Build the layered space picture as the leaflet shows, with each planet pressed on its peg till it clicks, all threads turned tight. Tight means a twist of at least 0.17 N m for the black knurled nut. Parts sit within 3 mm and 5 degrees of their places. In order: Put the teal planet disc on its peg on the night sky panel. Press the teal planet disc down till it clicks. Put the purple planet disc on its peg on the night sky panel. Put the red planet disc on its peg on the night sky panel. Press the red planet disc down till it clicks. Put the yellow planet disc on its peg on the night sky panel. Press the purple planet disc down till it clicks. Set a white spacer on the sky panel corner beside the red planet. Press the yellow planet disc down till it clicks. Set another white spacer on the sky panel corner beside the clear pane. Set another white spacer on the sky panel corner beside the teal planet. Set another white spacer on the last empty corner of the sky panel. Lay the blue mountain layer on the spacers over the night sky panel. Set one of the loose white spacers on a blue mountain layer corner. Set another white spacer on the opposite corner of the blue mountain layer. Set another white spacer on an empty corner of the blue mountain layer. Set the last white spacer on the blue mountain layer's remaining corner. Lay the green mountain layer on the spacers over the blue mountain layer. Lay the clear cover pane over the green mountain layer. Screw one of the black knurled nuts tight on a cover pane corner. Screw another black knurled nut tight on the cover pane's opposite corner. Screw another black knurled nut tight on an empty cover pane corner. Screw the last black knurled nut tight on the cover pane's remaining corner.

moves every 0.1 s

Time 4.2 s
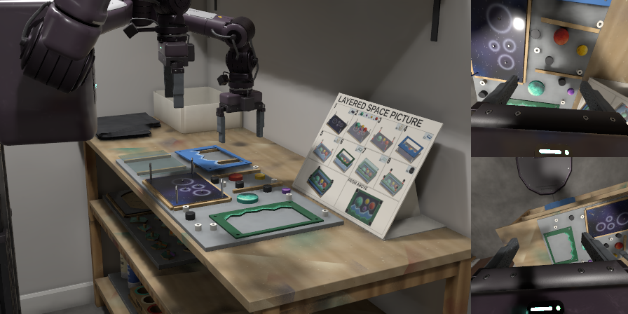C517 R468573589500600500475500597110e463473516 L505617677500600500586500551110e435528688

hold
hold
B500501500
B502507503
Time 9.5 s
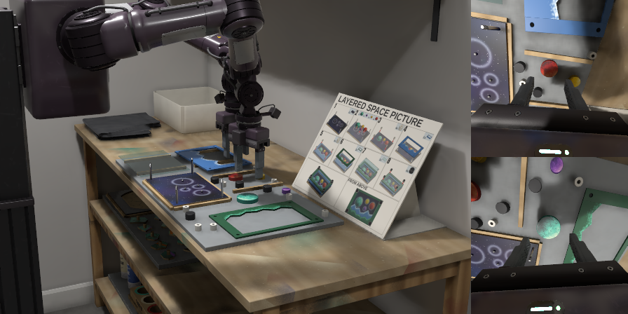C517 R510634650500600500566500425068e501525587 L502634695500600500588500548052e439535723

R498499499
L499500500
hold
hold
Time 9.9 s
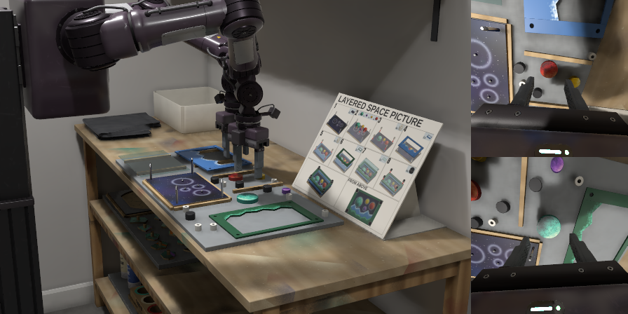C517 R509634650500600500566500425068e501525587 L502634695500600500588500548052e439535724

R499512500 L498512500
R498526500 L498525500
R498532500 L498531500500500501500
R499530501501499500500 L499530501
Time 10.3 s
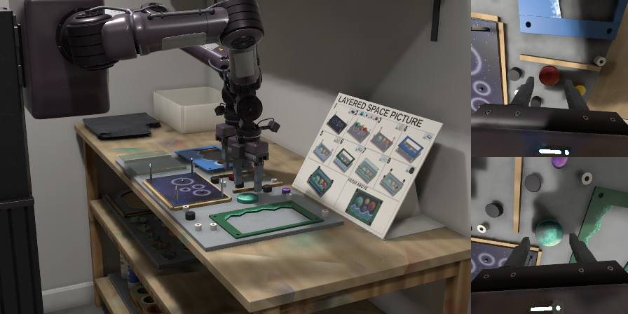C517 R509645651500600500566500425068e502531590 L501645696499600500588501548052e441540722

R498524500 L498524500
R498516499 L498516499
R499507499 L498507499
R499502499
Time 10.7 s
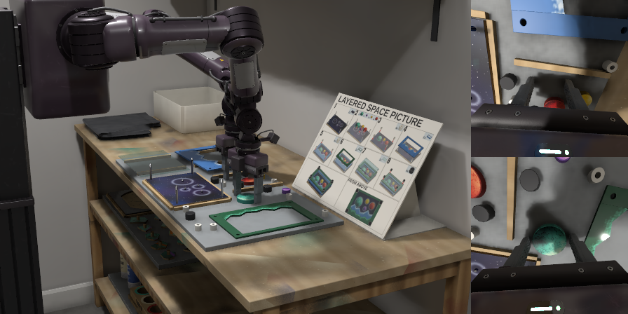C517 R509652651500600501567501425068e502536591 L501652696499600500588500548052e442545720

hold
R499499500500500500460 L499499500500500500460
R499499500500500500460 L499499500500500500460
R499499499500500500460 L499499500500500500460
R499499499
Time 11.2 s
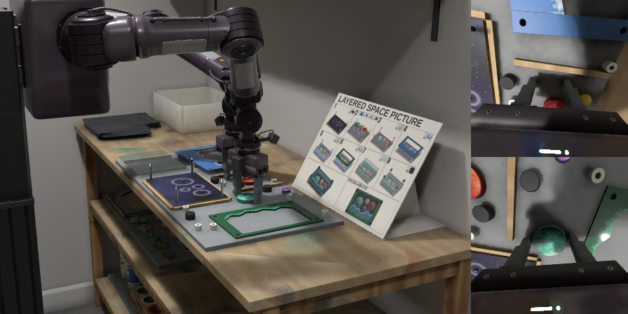C517 R509652651500600501567501425060e502536591 L501652696499600500588501548040e442545720

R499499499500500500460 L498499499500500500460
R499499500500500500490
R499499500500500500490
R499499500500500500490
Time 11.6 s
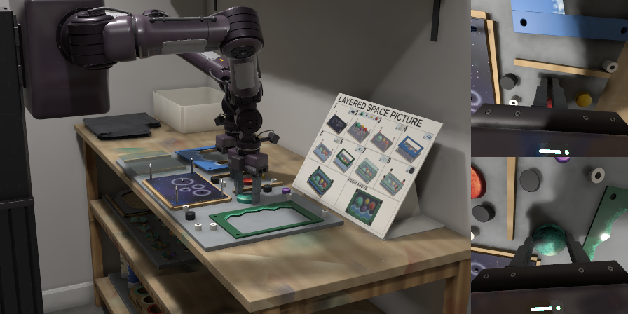C517 R509652651499600501567501425057e502536591 L501652696499600500588501548000e442545720

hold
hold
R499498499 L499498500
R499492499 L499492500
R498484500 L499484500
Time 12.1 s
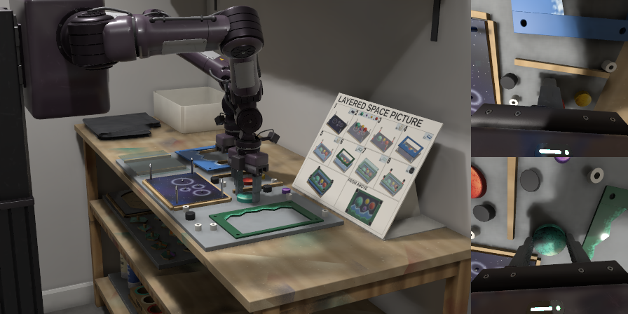C517 R509650651500600501567501425057e502535591 L501650696499600500588501548000e441544721

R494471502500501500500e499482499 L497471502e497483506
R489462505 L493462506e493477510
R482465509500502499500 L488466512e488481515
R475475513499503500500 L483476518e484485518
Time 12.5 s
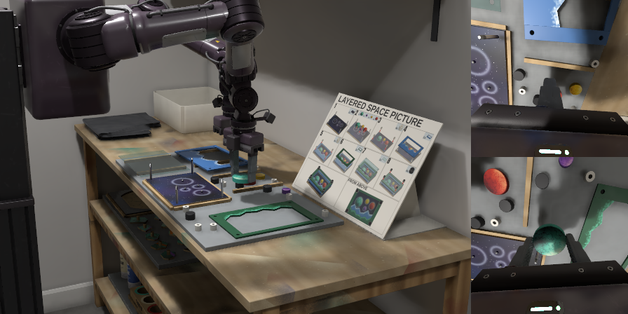C517 R505637653500600501565501424057e501527589 L499637699500600500588500548000e437536726

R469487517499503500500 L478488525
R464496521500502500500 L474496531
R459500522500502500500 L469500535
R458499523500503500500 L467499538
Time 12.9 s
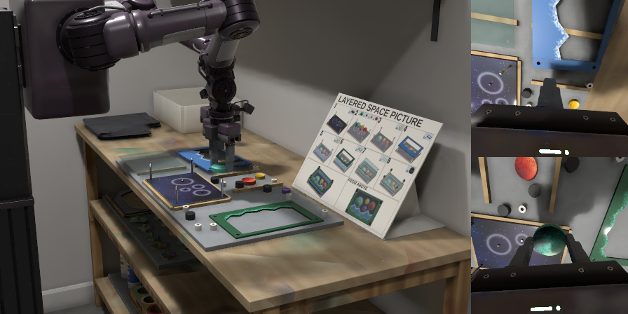C517 R490633662500600500562500422057e499527598 L488634712499600500588500548000e426533737

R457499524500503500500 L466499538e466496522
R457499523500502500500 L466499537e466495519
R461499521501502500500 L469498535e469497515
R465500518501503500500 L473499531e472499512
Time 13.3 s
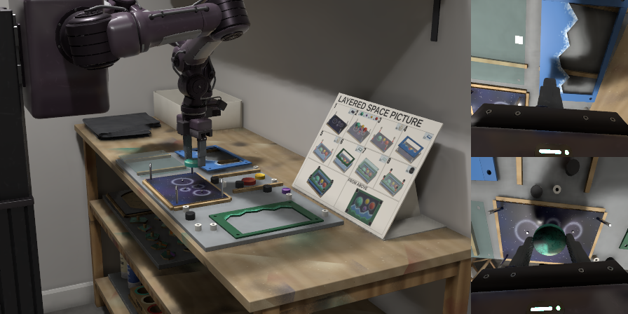C517 R471633673500600500559500419057e494529611 L473633729500600500588500548000e409531746

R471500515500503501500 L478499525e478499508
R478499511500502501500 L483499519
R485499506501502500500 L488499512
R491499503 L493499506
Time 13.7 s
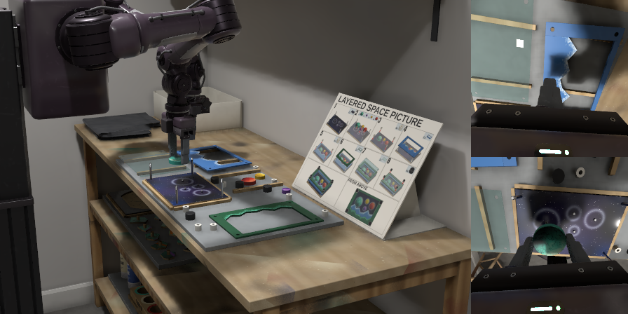C517 R461633678500600501556501417057e490532618 L466633739500600500588501548000e400531749

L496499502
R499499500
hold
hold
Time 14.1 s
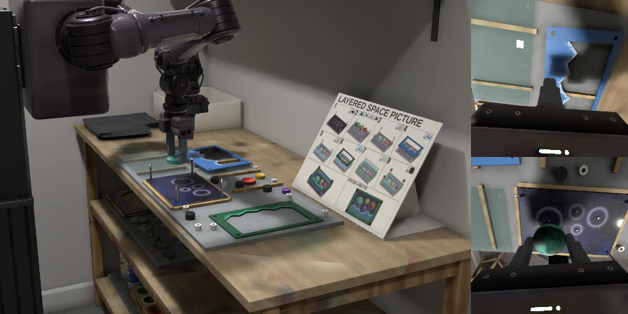C517 R460633679500600501555501417057e490532619 L465633739499600500588501548000e399531749

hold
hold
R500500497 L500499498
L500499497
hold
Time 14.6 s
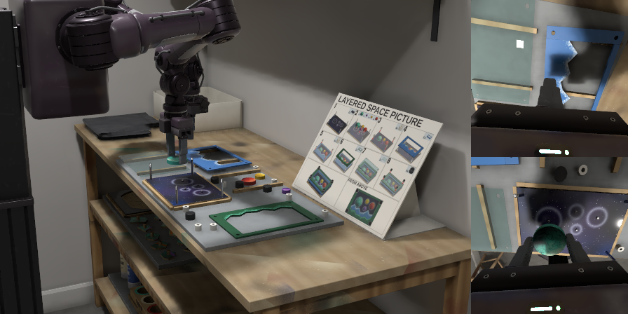C517 R460633679500600501555501417057e490532618 L465633739499600500588501548000e400531749

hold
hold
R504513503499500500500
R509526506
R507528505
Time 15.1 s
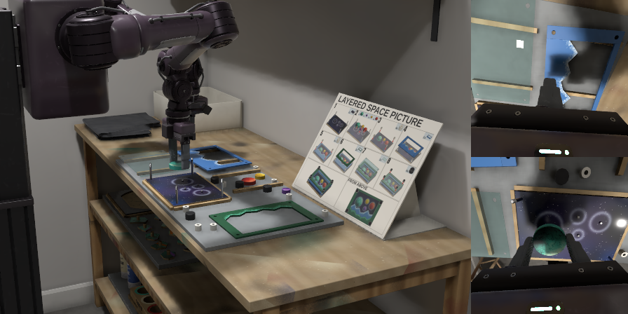C517 R462639680500600500555500417057e489535620 L465633739499600500588501548000e400531749

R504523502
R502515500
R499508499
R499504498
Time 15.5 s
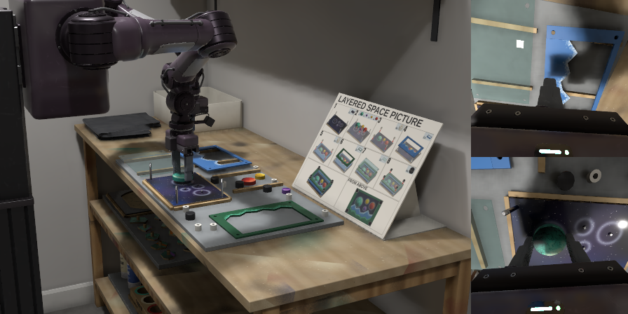C517 R463647681500600500555500417057e488540622 L465633739499600500588501548000e400531749

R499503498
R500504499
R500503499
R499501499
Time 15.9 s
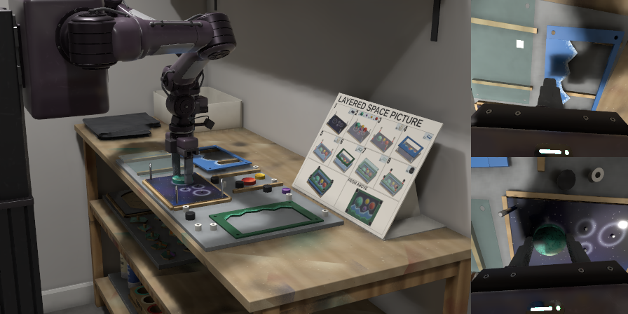C517 R463648681500600500556500417057e487541622 L465633739499600500588501548000e400531749

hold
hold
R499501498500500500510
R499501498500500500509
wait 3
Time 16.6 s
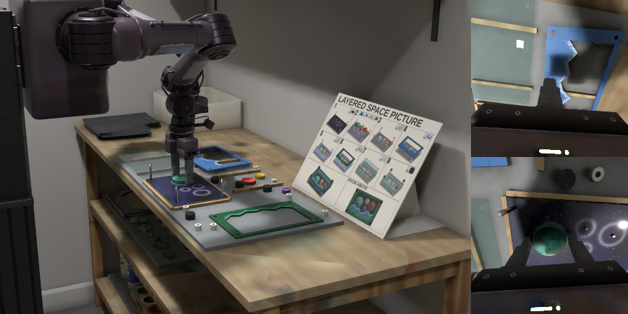C517 R463649681500600500555500417067e488541622 L465634739499600500588501548000e400531749

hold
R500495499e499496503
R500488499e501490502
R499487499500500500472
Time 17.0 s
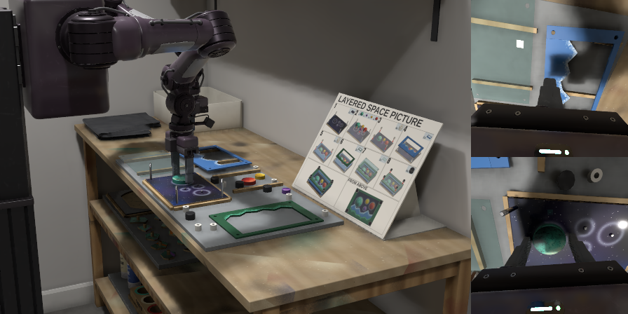C517 R463647681500600500556500417066e487539622 L465633739499600500588501548000e400531749

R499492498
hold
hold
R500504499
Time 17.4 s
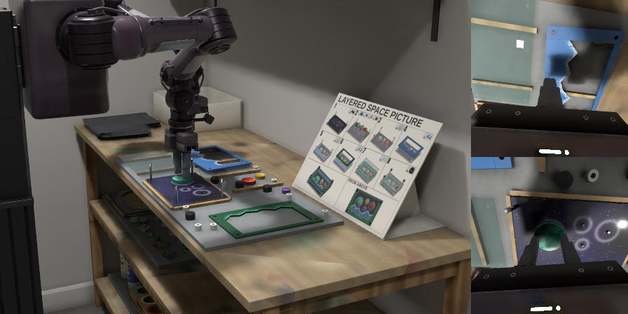C517 R463645681500600500555500417038e488538622 L465633739499600500588501548000e400531749

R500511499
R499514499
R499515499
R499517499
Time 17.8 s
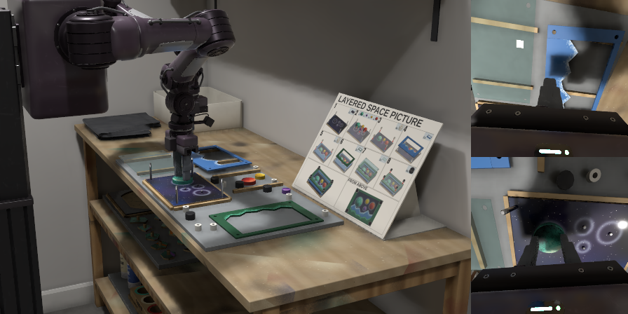C517 R463647681500600500555500417038e487539622 L464633738500600500588500548000e400531749

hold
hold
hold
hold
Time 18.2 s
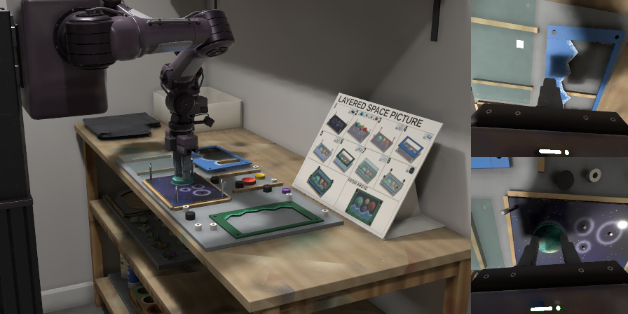C517 R463647681500600500555500417038e487540623 L465633739499600500588500548000e400531749

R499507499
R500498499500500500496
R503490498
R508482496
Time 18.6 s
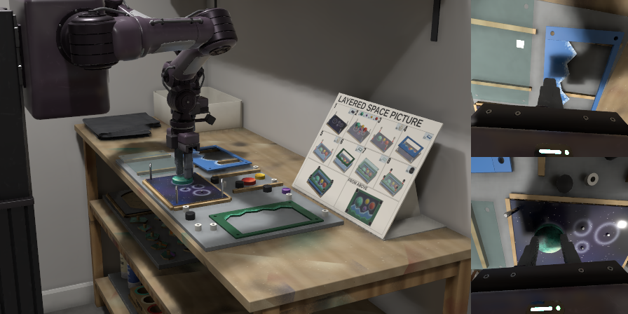C517 R465644681500600500555500417036e488538622 L465634740499600500588501548000e400531749

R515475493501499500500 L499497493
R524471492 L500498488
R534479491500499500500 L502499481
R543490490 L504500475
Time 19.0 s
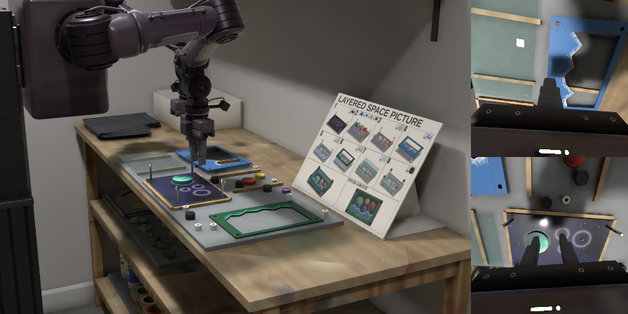C517 R477635678500600500557500418034e492531615 L466633733499600500588500548000e401531749

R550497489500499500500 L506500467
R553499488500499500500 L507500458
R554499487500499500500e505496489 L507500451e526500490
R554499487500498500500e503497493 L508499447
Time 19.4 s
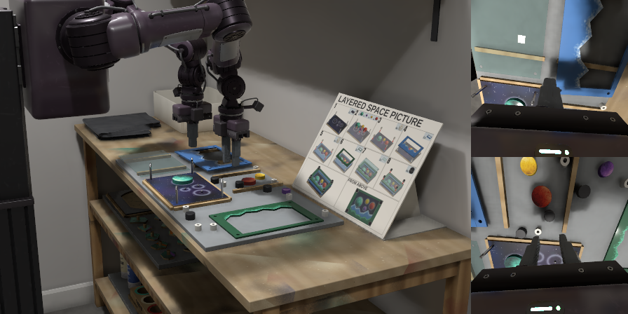C517 R501634673500600500558500419034e496529608 L469634715499600500588501548000e409531746

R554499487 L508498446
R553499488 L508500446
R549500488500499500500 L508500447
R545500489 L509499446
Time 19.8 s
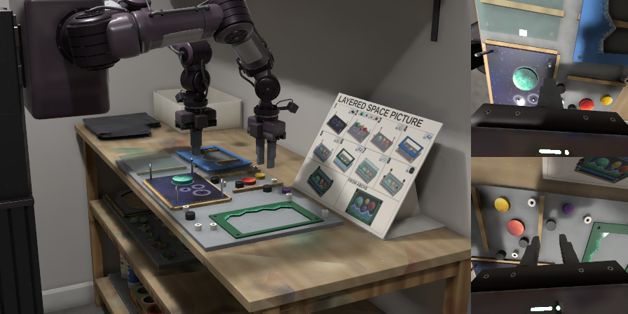C517 R524634668499600500560500420034e496530606 L473633691499600500588501548000e424533738

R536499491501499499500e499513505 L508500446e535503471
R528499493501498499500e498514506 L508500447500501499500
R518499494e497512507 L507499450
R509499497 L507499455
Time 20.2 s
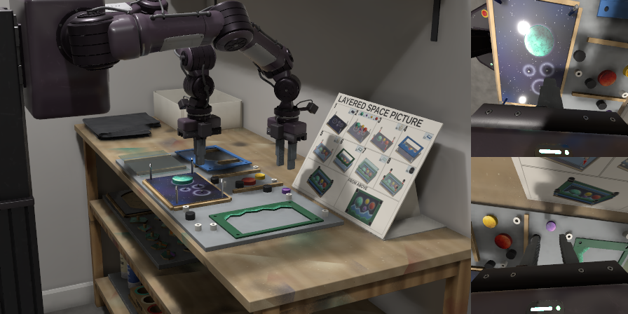C517 R536634666500600501561501421034e496534608 L477633668500600500588500547000e438534725

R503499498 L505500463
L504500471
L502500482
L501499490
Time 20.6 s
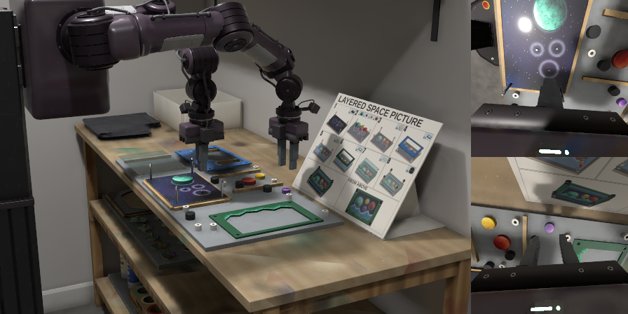C517 R536634666500600501561501421034e496534608 L479634657500600500588500547000e445536716

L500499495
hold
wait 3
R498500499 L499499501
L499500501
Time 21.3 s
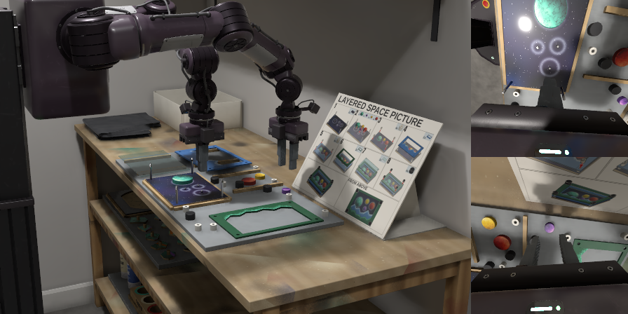C517 R536634666500600501561501421034e496534608 L479633657500600500588500547000e445536715

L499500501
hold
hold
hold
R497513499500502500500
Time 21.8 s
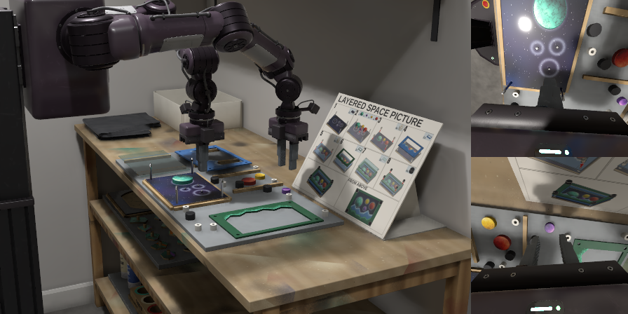C517 R536634666500600501561501421034e496534608 L479634657500600500588500547000e445537715

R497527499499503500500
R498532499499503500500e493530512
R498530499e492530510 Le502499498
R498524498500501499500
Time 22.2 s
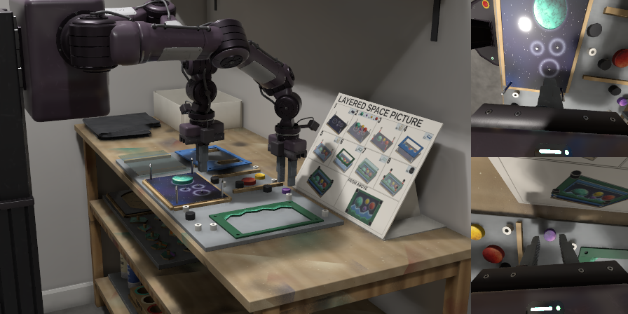C517 R536648666499600499558500418034e494545611 L479634657500600500588500547000e445537715

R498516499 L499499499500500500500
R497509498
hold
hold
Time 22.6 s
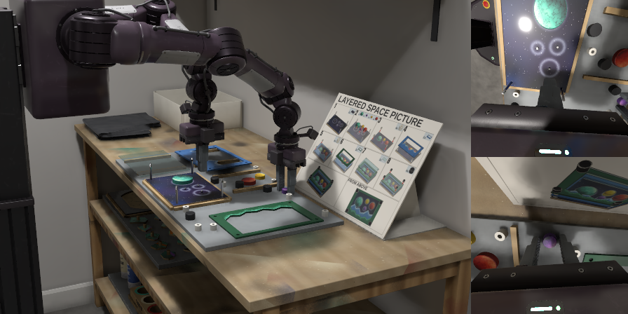C517 R536652665500600500558499418034e493548612 L479634657500600500588500547000e445536715

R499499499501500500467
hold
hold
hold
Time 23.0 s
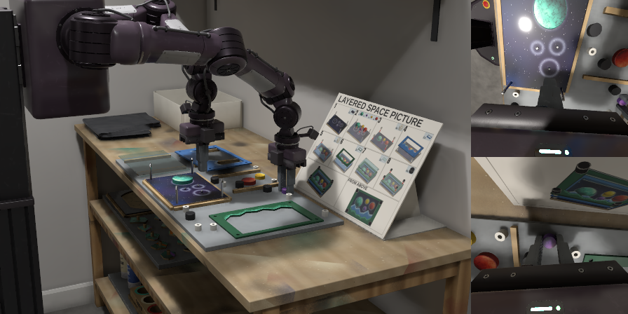C517 R536652666500600500558500418023e494548612 L479634657500600500588500547000e445536715

hold
hold
L499499500500500500540
L499499504500501500540
L499500509500502500540
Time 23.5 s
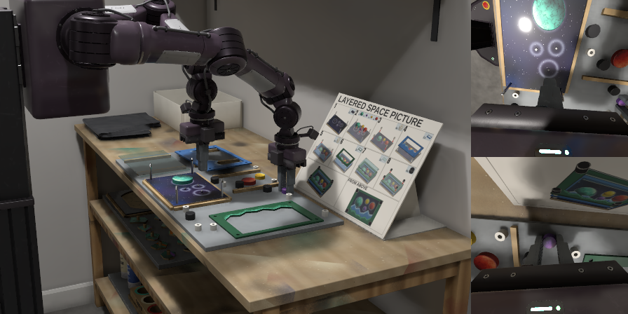C517 R536652665500600500558500418023e494548612 L479634658500600500588500547000e445536716

L498500518500503500540
L498500527500504500540
L500500535500505500530
R497497499 L503500540500505500500
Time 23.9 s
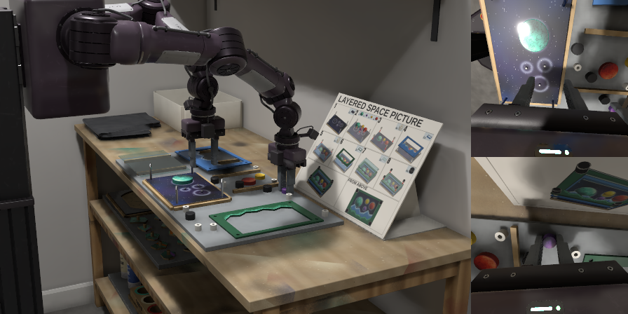C517 R536652666500600500558500418023e494548612 L479634671500600500591500541052e440535723

R496491495 L509500540500505500500
R494483490 L516500537500506500500
R490470482 L526499527500506500500
R485461474 L534500517500505500500e512497486
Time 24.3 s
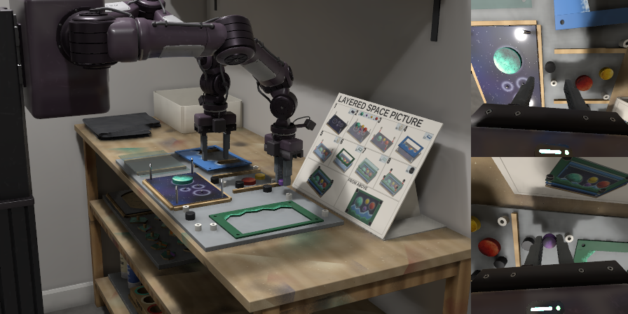C517 R533642661501600501558500418023e498541603 L489634686499600499595501533052e436533728

R481464467 L539500507501505500500
R479475464 L541499501501505499500
R480487467 L537500497500505499500
R483496473 L530500497500505499500
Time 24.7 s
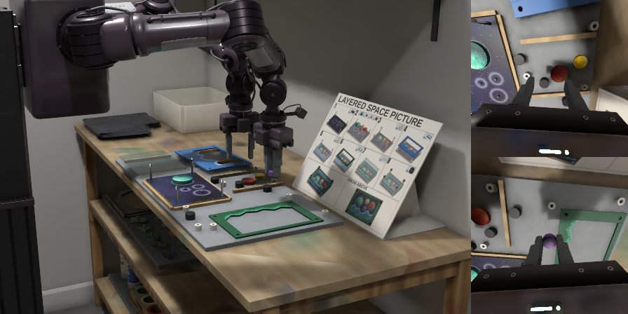C517 R525633646501600501558500418023e503531584 L506634686499600500597501525052e444534717

R488499482499500501500 L519500498
R492499490 L511499499500502499500
R495499496 L504499500
hold
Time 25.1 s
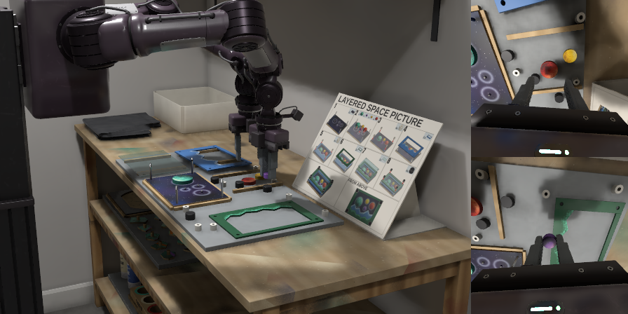C517 R522633642500600500557500418023e503531578 L511634686500600500598500522052e447535711

hold
hold
hold
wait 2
L498512501
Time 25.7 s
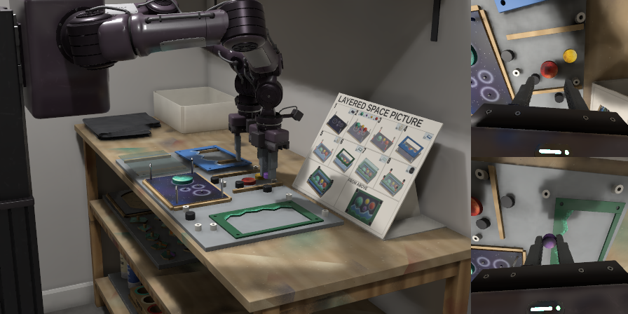C517 R522633642500600500558500418023e503531578 L511634686500600500597500522052e447535712

R499499500 L498526500
L498531500
L499529500
L498524500
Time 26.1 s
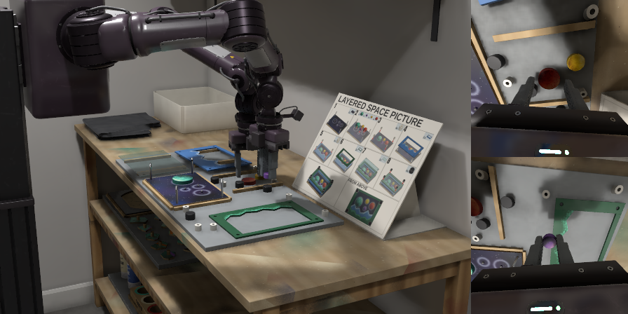C517 R522634642500600500558500418023e503531578 L511649686500600500597500522052e448543709

L498516500
L498507500
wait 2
L498499500500500500460
L498499501500500500460
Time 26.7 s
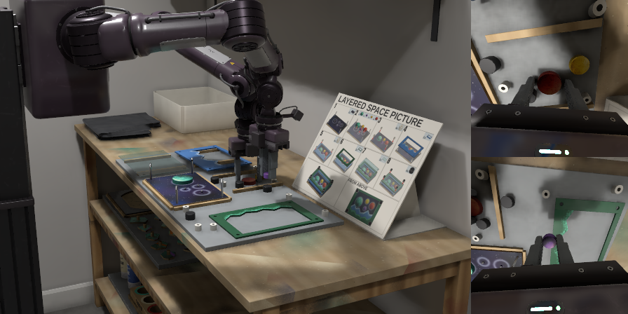C517 R522633642500600500558500418023e503531578 L511652686500600500597500522052e449546708

L499499501500500500460
L499499500
L498499499500500500460
L498499500500500500490
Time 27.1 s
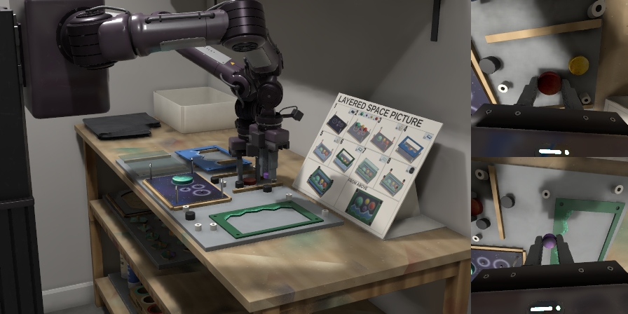C517 R522633642500600500558500418023e503531578 L511652686500600500597500522041e449546708

L498498500500500500490
L498492500500500500490
L498484500
L494472501e498480507
